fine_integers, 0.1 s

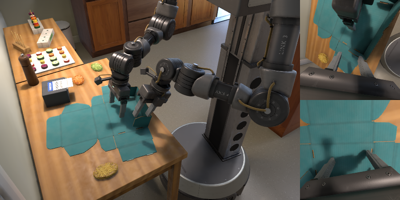R 490 -29 27, 21 3 -98, 13 -99 0, 96. L 424 114 94, 47 -11 -87, -88 -17 -45, 50. Base. Camera 626 727 707, -27 -71 -65, -93 37 -2
48955,-2856,2745,-31027,-2003,-3402,9617,42357,11382,9353,-21427,18531,-6490,5049,0,0,0

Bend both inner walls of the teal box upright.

49628,-4649,4573,-31103,-1596,-3222,9617,43321,12591,9369,-22363,16836,-7273,5049,-24,0,-5
